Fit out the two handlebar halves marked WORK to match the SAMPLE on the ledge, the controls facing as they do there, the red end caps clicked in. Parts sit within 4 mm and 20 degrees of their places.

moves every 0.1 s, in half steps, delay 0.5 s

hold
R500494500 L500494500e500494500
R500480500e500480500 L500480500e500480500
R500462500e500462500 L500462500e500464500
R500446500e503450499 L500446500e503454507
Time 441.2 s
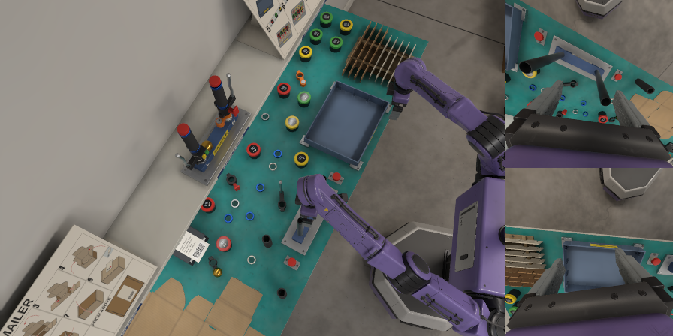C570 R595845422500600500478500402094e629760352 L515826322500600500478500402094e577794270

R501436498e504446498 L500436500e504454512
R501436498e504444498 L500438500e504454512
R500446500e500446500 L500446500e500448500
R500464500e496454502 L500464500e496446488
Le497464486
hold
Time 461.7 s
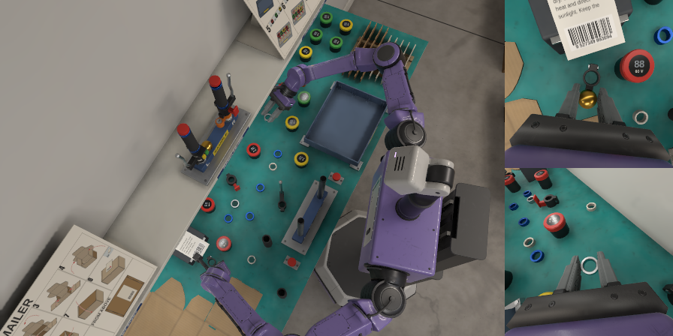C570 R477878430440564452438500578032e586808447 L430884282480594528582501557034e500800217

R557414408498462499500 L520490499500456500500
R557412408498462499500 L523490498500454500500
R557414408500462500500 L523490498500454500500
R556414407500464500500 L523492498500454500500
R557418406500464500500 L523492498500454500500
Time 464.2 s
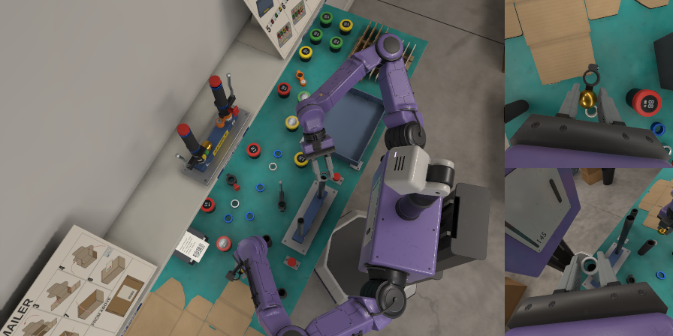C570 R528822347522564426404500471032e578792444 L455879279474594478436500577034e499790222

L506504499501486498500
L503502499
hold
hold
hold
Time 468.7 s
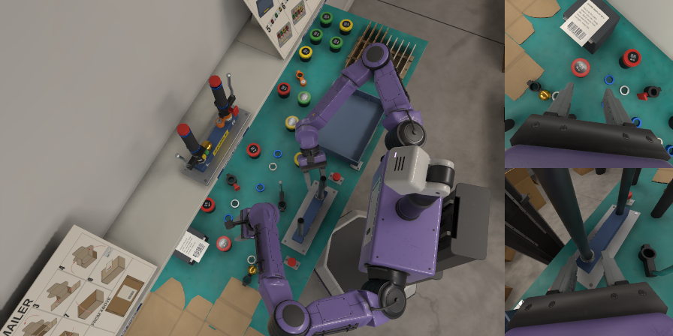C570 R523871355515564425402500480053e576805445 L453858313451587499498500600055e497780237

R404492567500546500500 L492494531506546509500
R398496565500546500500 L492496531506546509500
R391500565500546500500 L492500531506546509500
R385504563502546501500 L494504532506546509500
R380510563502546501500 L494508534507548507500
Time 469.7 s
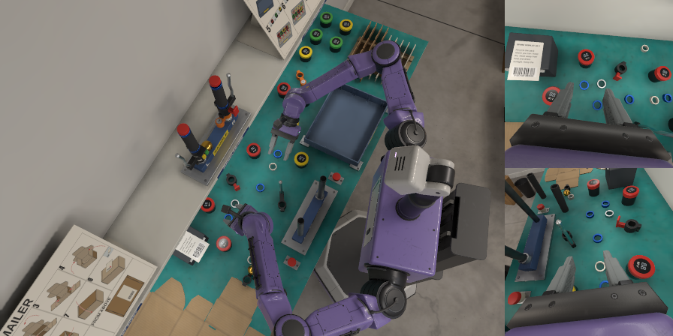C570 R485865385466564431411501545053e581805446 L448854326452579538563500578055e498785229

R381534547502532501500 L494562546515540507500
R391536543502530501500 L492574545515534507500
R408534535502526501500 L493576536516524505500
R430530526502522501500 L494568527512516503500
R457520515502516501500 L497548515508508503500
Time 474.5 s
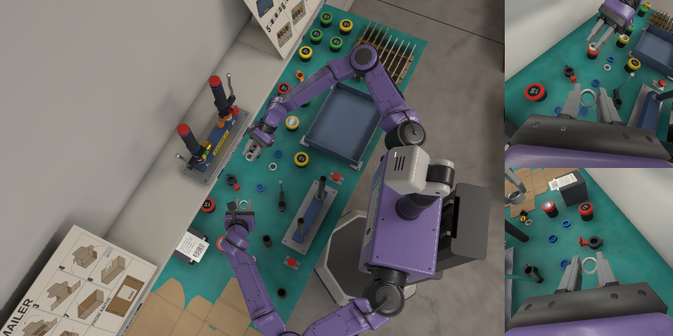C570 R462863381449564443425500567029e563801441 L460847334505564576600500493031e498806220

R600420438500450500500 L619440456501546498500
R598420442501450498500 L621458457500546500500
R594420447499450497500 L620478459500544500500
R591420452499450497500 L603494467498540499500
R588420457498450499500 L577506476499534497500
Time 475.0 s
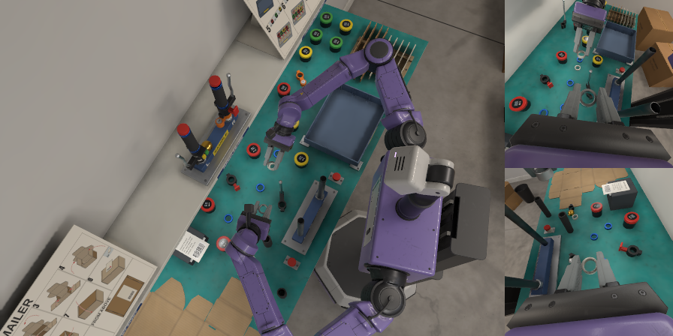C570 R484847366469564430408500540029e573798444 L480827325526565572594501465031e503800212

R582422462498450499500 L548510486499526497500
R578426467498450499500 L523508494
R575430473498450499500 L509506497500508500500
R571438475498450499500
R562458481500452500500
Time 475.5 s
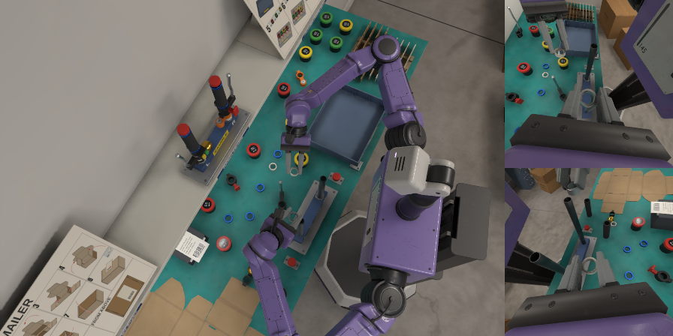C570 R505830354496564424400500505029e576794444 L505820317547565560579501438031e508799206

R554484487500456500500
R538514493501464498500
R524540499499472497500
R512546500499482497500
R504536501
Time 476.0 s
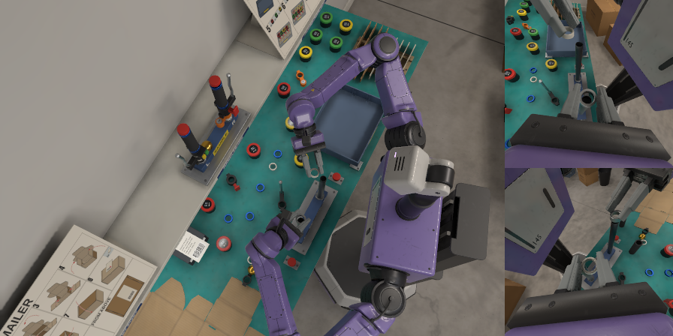C570 R521816348523564427405500470029e573788442 L509822315553564555572500431031e508799207

R502518501
R502508501
hold
hold
hold
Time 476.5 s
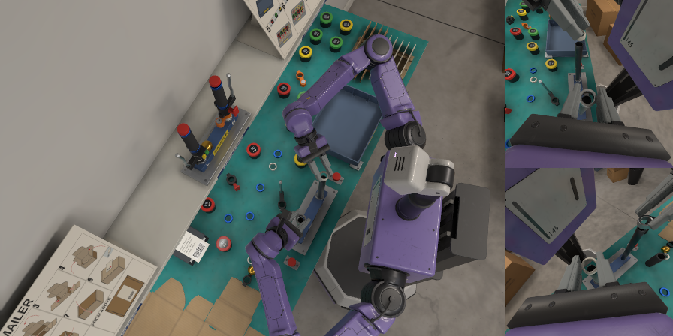C570 R528820347540564434414501449029e568787440 L509822315553564555572500431031e508799207

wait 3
R498506499501498503500 L500506500
R498514499 L500514500498498499500
R498520499 L500520500
R500522500 L500524500
R500528500 L500534500500500500500
R500540500 L500546500
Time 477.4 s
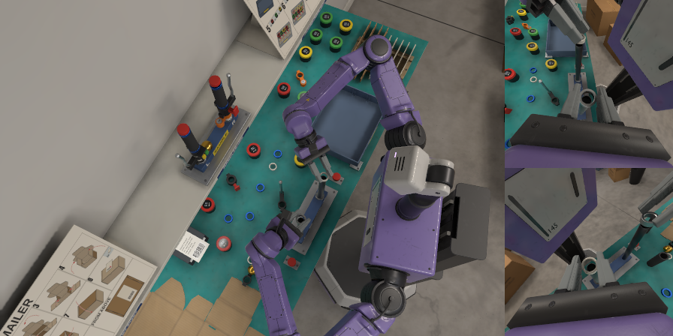C570 R528822347540564434414501449029e568788440 L509822315553564555572500431031e508799207

R500564500 L500570500
R500586500 L500592500
R500602500 L500608500
R499608502 L500612500
R500610500 L500614500
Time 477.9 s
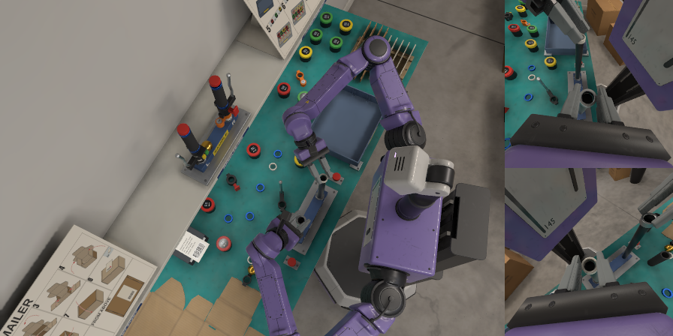C570 R528826347540564435415500448029e567789440 L509826315553564555573499431031e508800206

R500610500 L500614500
R500610500501500503500 L500614500
R500606500 L500608500
R498594499 L500596500
R500576500 L501578498
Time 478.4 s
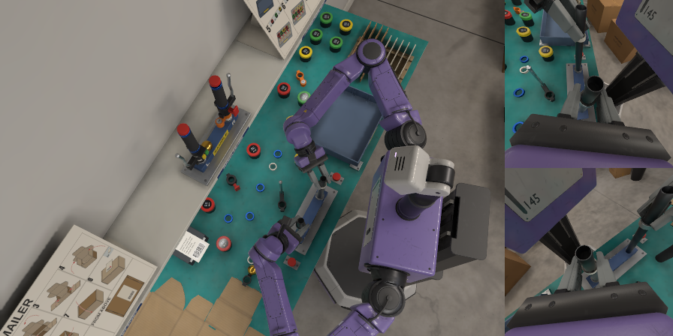C570 R528844347540564435415500448029e565794441 L509845315553564555573499431031e508806206

R500554500 L499556497
R500536500 L500540500
R500520500 L500524500
R497510501
L498504499
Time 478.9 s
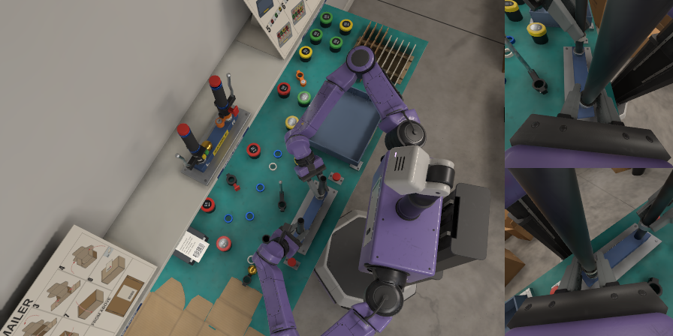C570 R528867347540564435415499447029e560801440 L509869316553564556573500431031e506814208

R500502500500500500513 L498502499500500500513
hold
L500500500
R500500500
R499498502 L501498498
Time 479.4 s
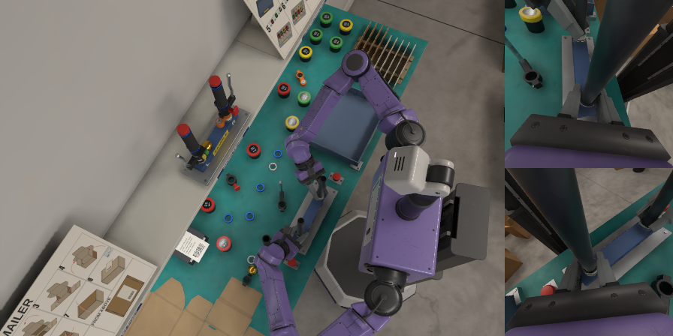C570 R528875347540565435415499448029e557804439 L509878315553564556573500431031e506817209

R496492507e502488501 L494490494
R490482515 L487482487
R485472526500502500500 L479472477
R482466538500506500500 L472466465
R482466557500518500500 L460466448
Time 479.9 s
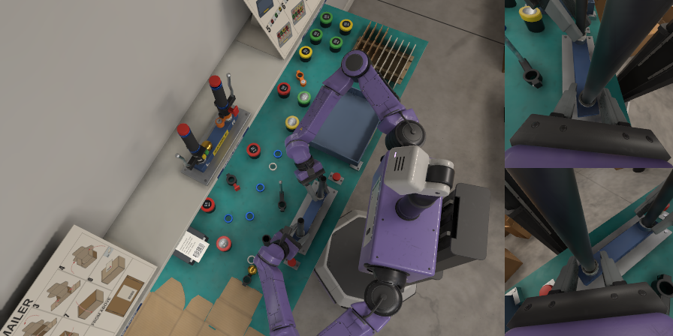C570 R528875347540565435415499448042e557804439 L509878315553564556573500431044e506817209

R481472576500528500540 L449472428500500500509
R484478594498538499540 L435484410500498500500
R485480607500542500535 L424494400500494500500
R488482614501546498500 L412504400500490500500
R489484617501546498500 L405510405498486499500
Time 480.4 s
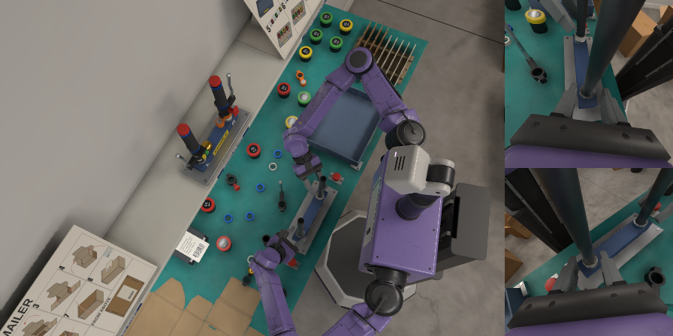C570 R525871352538565434414499450042e560802440 L505873311553564556573500431044e507815207

R489484619501546498500 L395516415498482499500e505510496
R490486622500546500500 L388518422498478499500e495510504
R490486622500546500500 L386518433500478500500
R490488622500546500500 L389516440500478500500
R490490625501546498500 L406518451500482500500
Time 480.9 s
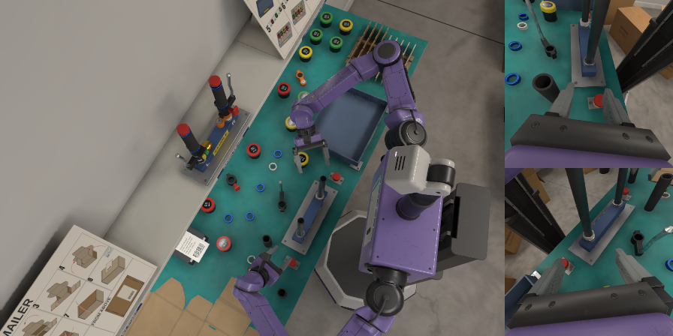C570 R521866374517565426403499477094e583804446 L490871291550564558576500435053e515812199

R489492627501548498500 L425518461499484502500
R491494628501548498500 L454516475499490502500
R493496629500548500500 L474510488499494502500
R491502630500546500500 L491506496
R490504632500546500500
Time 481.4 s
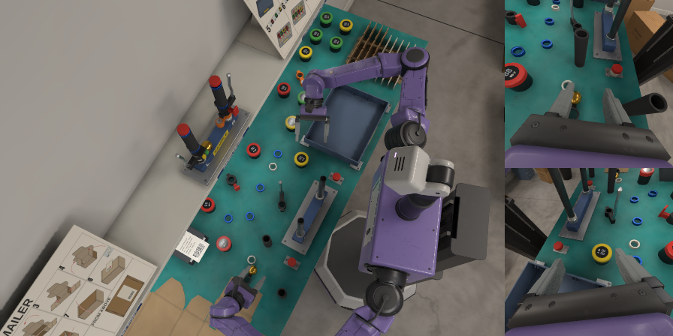C570 R519862400490564424401499512094e606814445 L466874276541564565585500447053e514813200

R489510634500548500500
R489514634500548500500
R491520635501548498500
R489524634503548499500e492492505
R489530634503548499500e486490507
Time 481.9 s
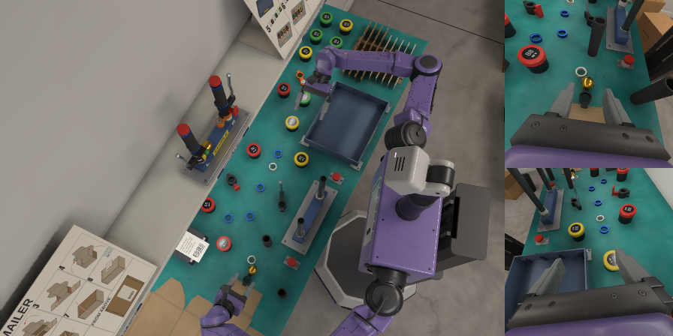C570 R517862428465564432411500546094e616819441 L458876272537564567588500452053e511814203

R489538631502548501500
R490544625500546500500
R492546612502544501500
R494542587503538499500
R495534559503530499500
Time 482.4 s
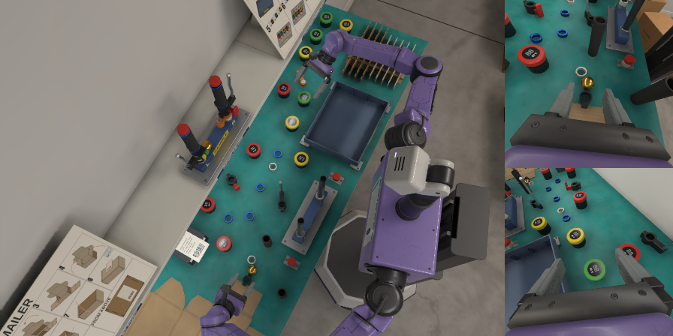C570 R515865456444564448432500574094e617821441 L458876272537564567588500452053e511814203

R495522533503520499500
R497512515502512501500
hold
hold
hold
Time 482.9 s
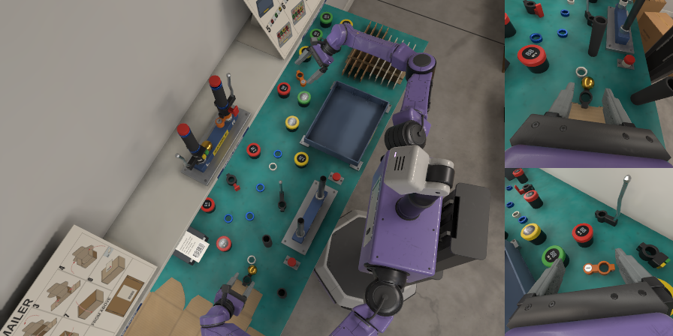C570 R514874480430564468458500591094e613819442 L458876272537564567588500452053e510814203

hold
hold
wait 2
R492514497498500499500 L503512507
R485530493 L507524512
R481546492 L507542514
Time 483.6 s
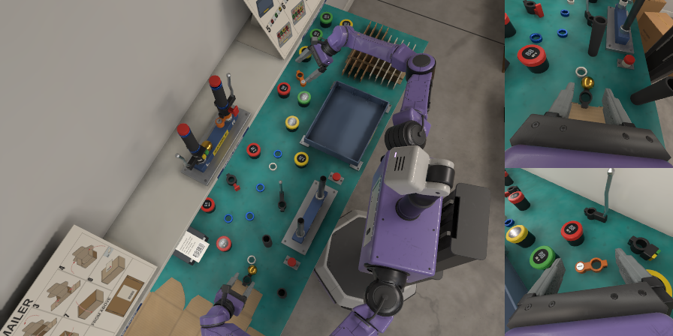C570 R513877483428564474465499594094e613820442 L458876272537564567588500452053e511814203

R487552494 L506550513
R492544497 L503550509
R500532500 L502540504
R500518500500502500500 L502526501500500500500
R502510501
L500506500
R500502500
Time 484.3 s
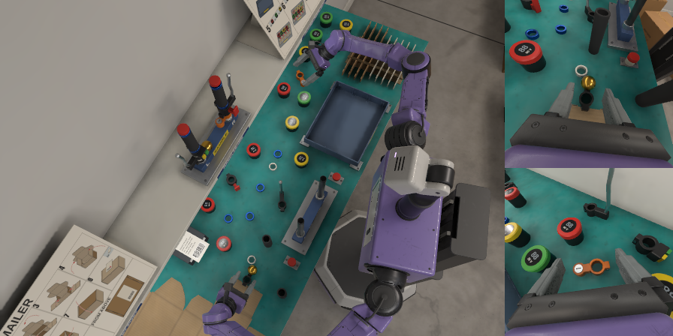C570 R511883482428564473465500594094e608818444 L459882274537564567588500452053e509816204

hold
hold
hold
R500500500500500500460 L500500500500500500460
R500500500500500500460 L500500500500500500460
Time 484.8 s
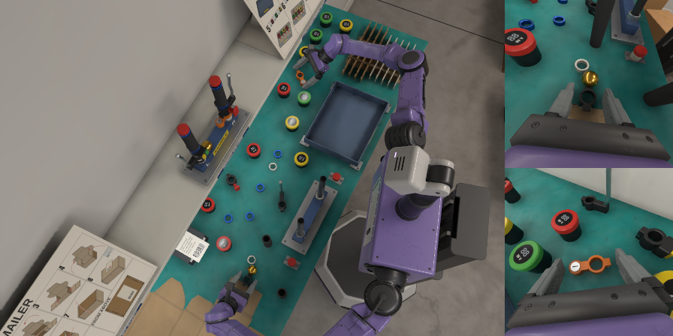C570 R511888482428564473466500594094e606817445 L459888275537564567588500452053e508818206

R500500500500500500460 L500500500500500500461
R500500500500500500490
R500500500500500500490
R500500500500500500490
R500496500 L500492500
R500488500 L500478500
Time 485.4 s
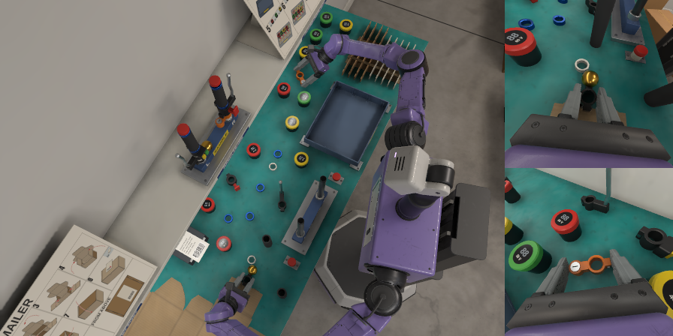C570 R510888482428564473466500594074e606817445 L459888275537564567588500452030e508818206

R499478497 L501456506
R500466493500498500500 L504434512
R495452478 L510416528
R488436459500496500500 L513400542
R481424438 L516392556
R476418420 L518388564
R472420408 L521390571
R470426399500500500500 L523394575
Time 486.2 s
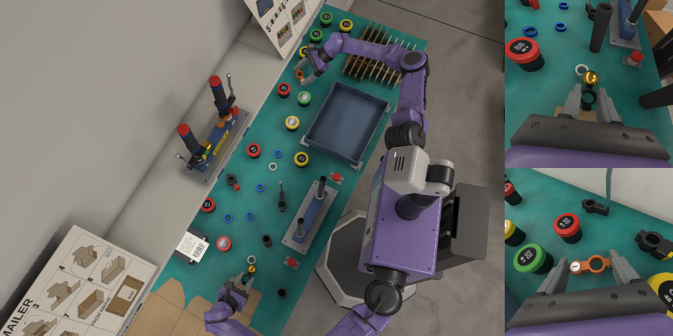C570 R510885481428564473465500594074e608818444 L459882275537564567588500452030e509816204

R469434394500502500500 L524398580
R468440388500504500500 L525400586
R467448386499506502500 L526404588500498500500
R466454383497508501500 L527408591
R466462383497510501500e495486504 L528412590
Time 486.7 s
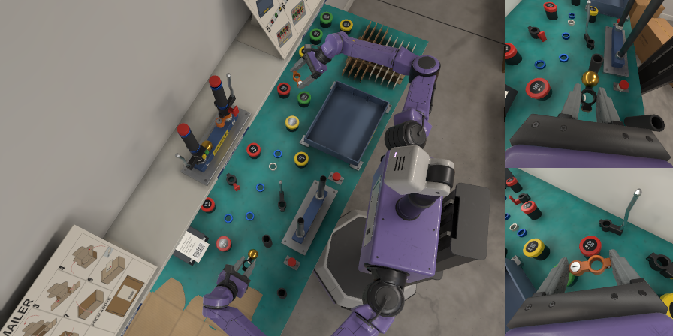C570 R506869468429565473464500593074e617821441 L463859287537565567588500452030e510809203

R465468384500510500500 L526416588
R466474387500510500500 L524424577
R467478393499510502500 L519438562
R468482396499510502500 L512456544
R468488398499510502500 L507474526
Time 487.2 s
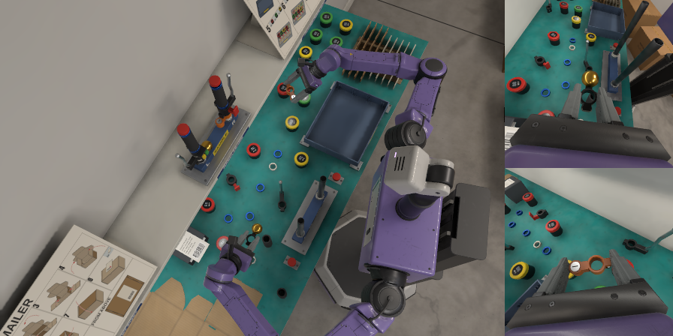C570 R499857444428565475468500595074e621821439 L468838306537565567588499452030e506803208

R466490402500510500500 L504488512
R467492404500510500500
R468492413
R473492428 L500500500
R480494446497502501500
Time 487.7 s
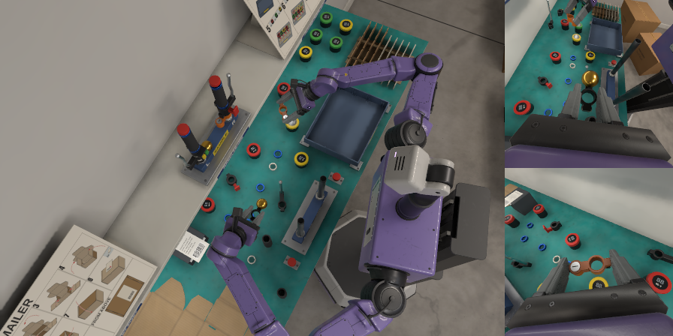C570 R492851420426565481475500597074e616817442 L473823321536565567588499453030e501797216

R487496468
R494498484
R498498496500500500500
hold
R500500500
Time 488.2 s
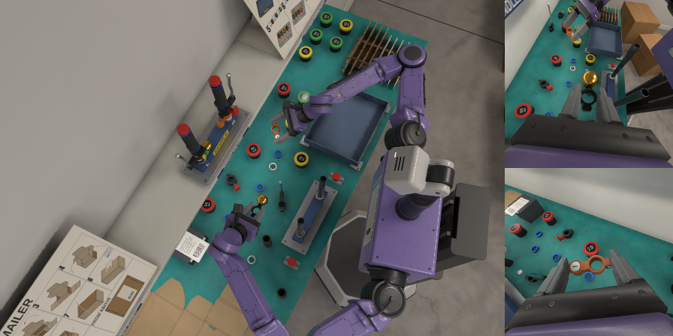C570 R485849401425565486481500598074e601810446 L473821323536565567588500453030e501796217

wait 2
B496500500
B485500500
B469500499
B455500498
L514492497502498501500 B447500498
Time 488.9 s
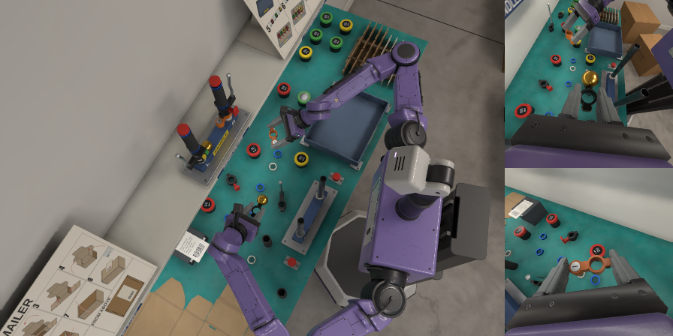C570 R483849396425565485482501598074e596808447 L473821323536565567588500453030e501796217

B445500499
B450500499
B460500499
L493504500 B474500499
hold
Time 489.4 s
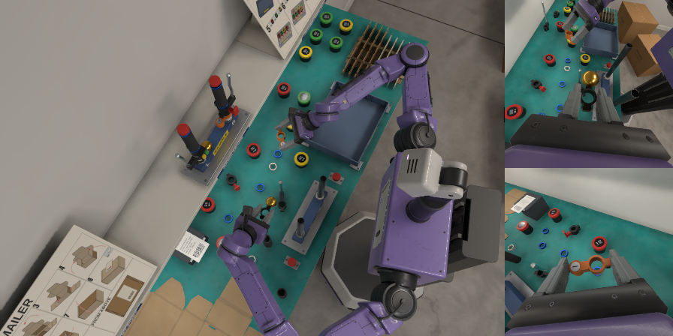C570 R493850394425565485482501598074e608808444 L484822321537564567588499452030e511796215

hold
hold
hold
hold
hold
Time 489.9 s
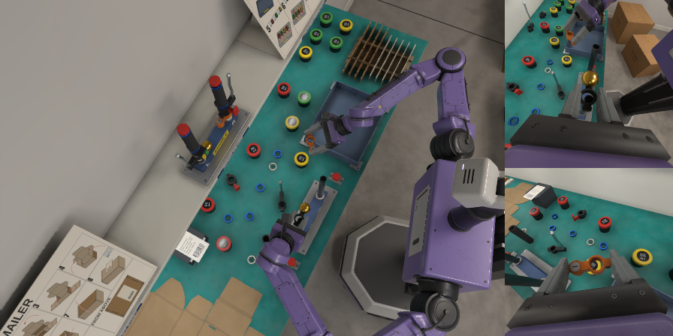C570 R518849389425564486482500598074e631808439 L508821316536564568588500453030e534796209

hold
hold
hold
hold
R501496498 L503500499
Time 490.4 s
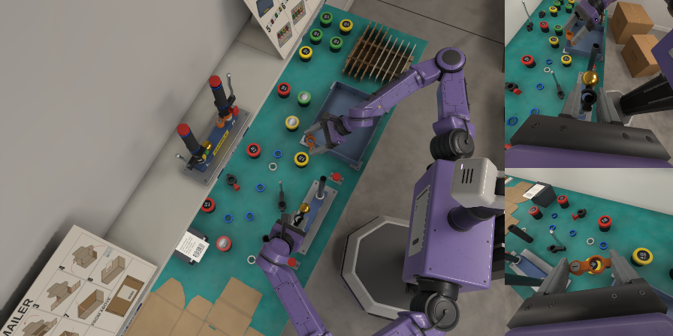C570 R517849389425565486482501598074e631808439 L507822316537564567588499453030e534796209

R500486493500506500500 L503506499
R498472482502512501500 L503514499500502500500
R495448463502520501500 L502520497
R494426446502526501500 L502522497
R491412432500530500500 L501530498
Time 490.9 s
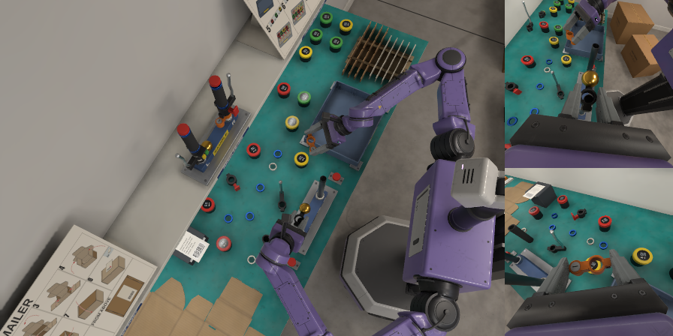C570 R517849389425565486482501598074e631808439 L507822316537564568588499453030e534796209

R494408422500532500500 L500542500
R493412415500534500500 L500570500
R497418410500536500500 L497598501
R502432401500538500500 L497620501497500501500
R508448396501540498500 L496622499
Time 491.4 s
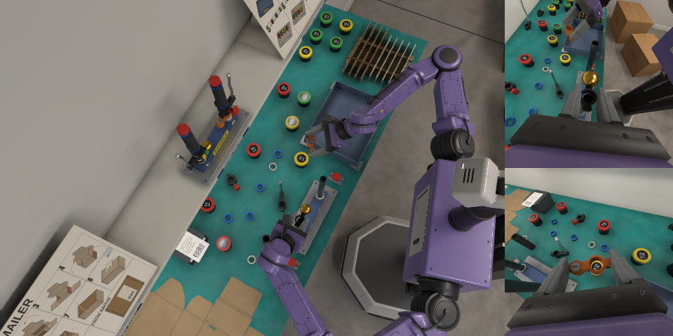C570 R517842384424564494492500600074e625803439 L508824315537564567588499452030e534797209

R525468399502540501500 L497612498
R537488410502540501500 L497610498
R535506435500534500500 L496610499
R526514457500526500500 L496606499
R516512479500516500500 L497592498
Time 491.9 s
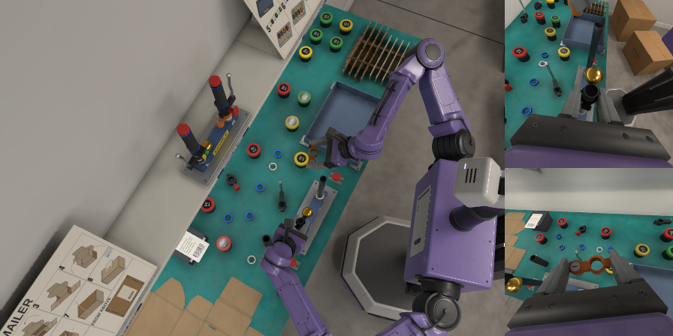C570 R516823366425564513518501598074e601782430 L508839316537564567588499452030e534803208

R508508491500508500500 L497574498
L497552498
L497536498
L497522498
hold
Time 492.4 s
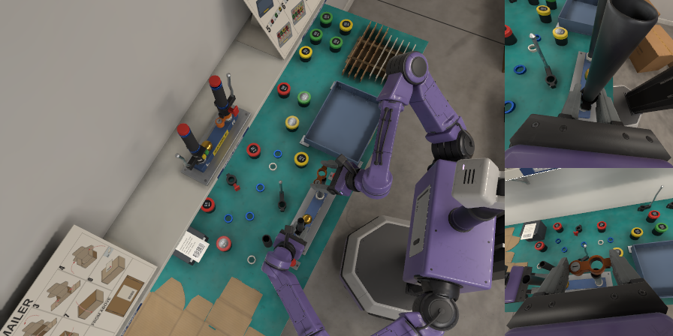C570 R522820348431564534544500590074e584765408 L508863316538564567588499452030e533812210

L497504498
L497502498500500500512
hold
hold
hold
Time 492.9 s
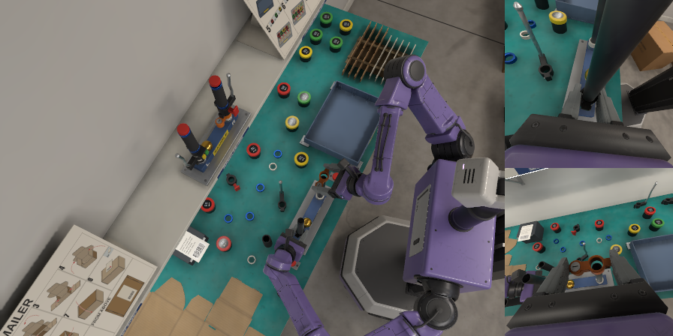C570 R523821347432564536548500588074e582764405 L508874316537564567588500452030e532816211

L500496500
L497490493
L491482485
R500500500 L484470473500498500500
L478462460500494500505
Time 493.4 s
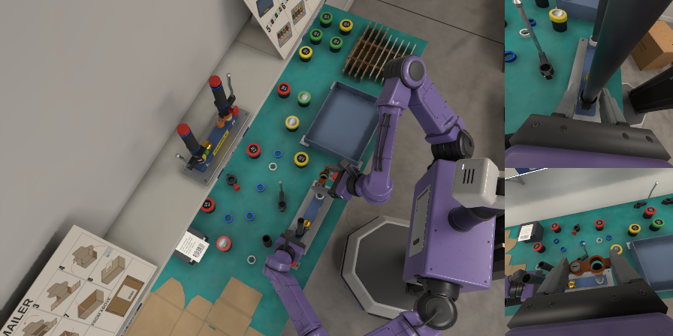C570 R523821347432564536547500588074e582764405 L508875315537564567588500452042e532817211

L470460440500484500500
L459466421500474500506
L442476405500464500500
L428488401500456500500
L416500412500452500500
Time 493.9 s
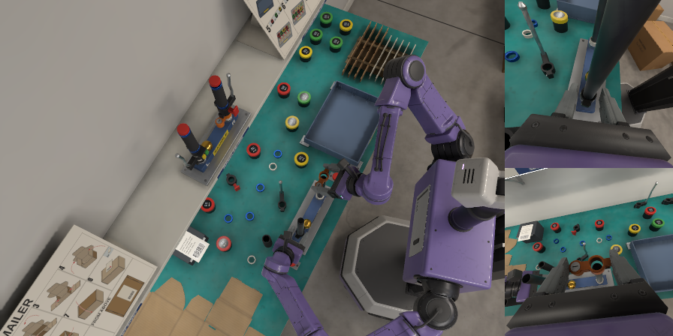C570 R523821347432564536547500588074e582764405 L507872313537564567588500452042e533815210

L407510430500452500500
L400522456500452500500
L392530475500452500500
L393538500500452500500
L399540513499454502500
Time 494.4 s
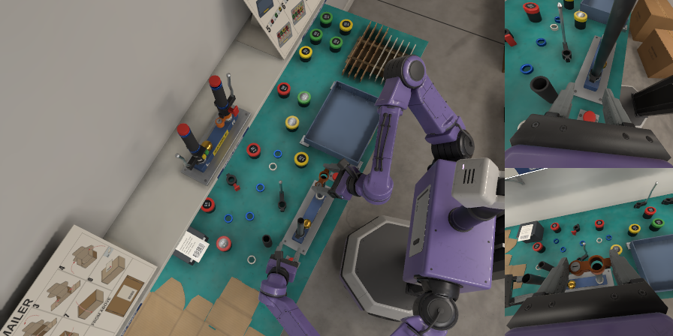C570 R523821347432564536547500588074e582764405 L497866296522564573596500471053e542812198

L419538521499462502500
L444530521499470502500
L469522515499480502500
L486512507499488502500
L496506502
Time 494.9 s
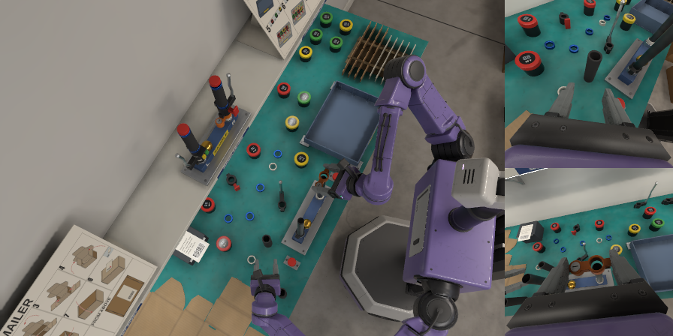C570 R523821347432564536547500588074e582764405 L475870287495564577600499507053e543814196

hold
hold
hold
hold
hold
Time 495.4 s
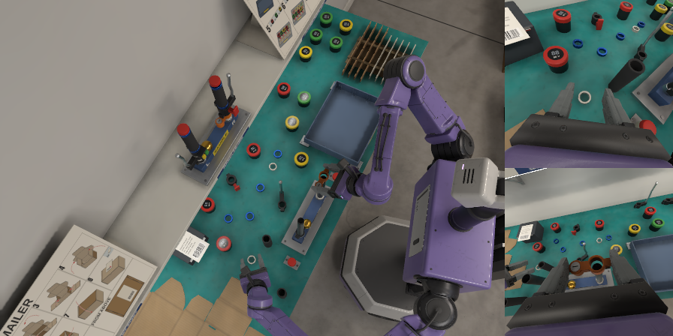C570 R523821347432564536547500588074e582764405 L463877290479564574596500527053e538816202

hold
R500506500 L497510508
R499514502499502497500 L493522515
R499520502 L492540519501498498500
R499522502 L492550516
R500526500 L496550509
R501536498 L499538504
R502558501 L500524500
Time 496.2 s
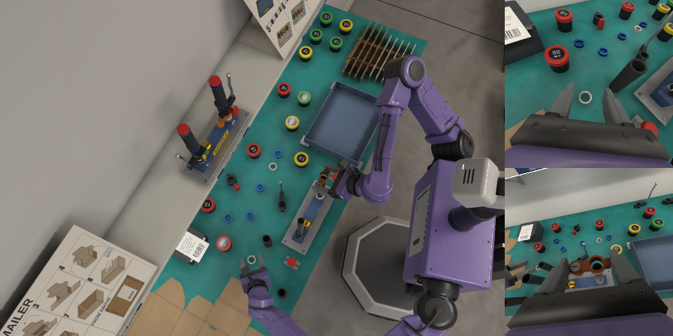C570 R523821347432564536547500588074e582764405 L463877290478564573596500528053e538816202

R500580500 L500514500
R500596500
R500604500 L500502500500500500460
R500608500 L500500500500500500460
R500608500 L500500500500500500464
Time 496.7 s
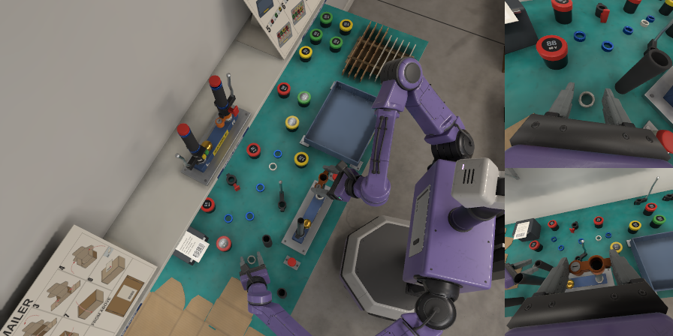C570 R523826347433565537548500588074e580766405 L461886293478564574596499529053e536821206

R500608500
R500602500 L499498502
R502588501 L500486500
R502572501 L502470501500502500500
R500550500 L506446502500506500500
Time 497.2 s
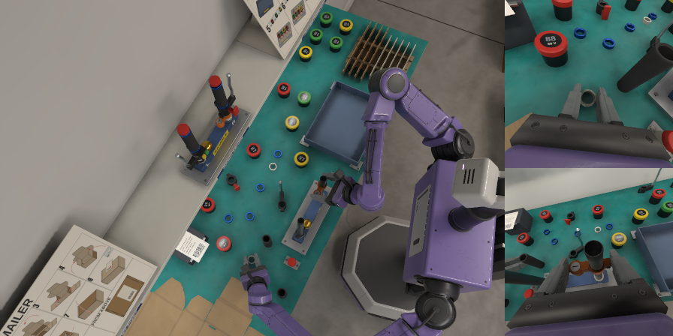C570 R523846347433565537548500587074e571774401 L461888293478564574596499529030e536822206

R500534500 L514428504500514500500
R500520500 L523406505500518500500
L530390510500524500500
L535380513500526500500
R502502501500500500512 L540378516500528500500
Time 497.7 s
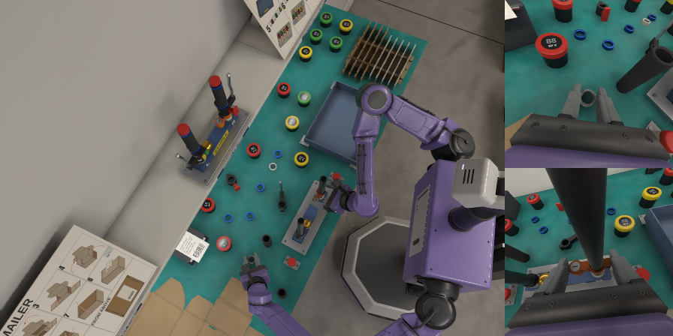C570 R523867347433565537548500588074e563784396 L461886293478564574596499529030e536821206

L545378519500530500500
R503500499 L548380522500530500500
R508492495 L552382527500532500500
R514482493 L559386531501534498500
R525470488 L567390536499536497500
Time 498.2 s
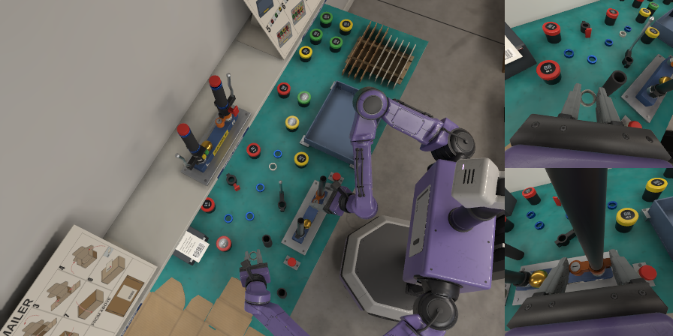C570 R523872347433565537548500588074e561787395 L466866294488564576599500516030e538813203

R533460483 L574398541499538497500
R538442475500498500500 L584408547500538500500
R538424467500496500460 L592422553500538500500
R532402461498494499460 L598444554500538500500
R525388461499492497460 L599468550500534500500
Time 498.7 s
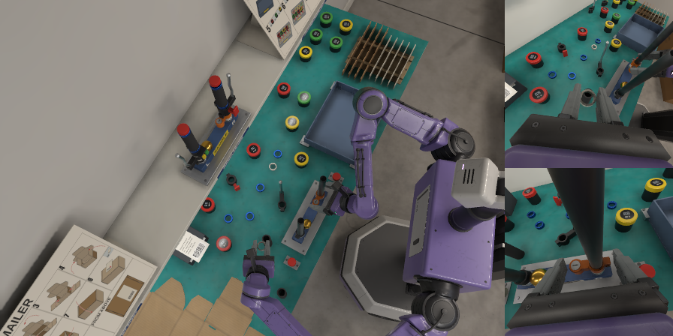C570 R524871347433565537548500588086e561786394 L476841299505564577600500494030e538804202

R513378465499490497484 L585488541501528498500
R501374469499486497500 L567502532501520498500
R489370474499482497500 L542508520501514498500
R479370481499476497500 L522508510
R468374491499470497500 L508504503500504500500
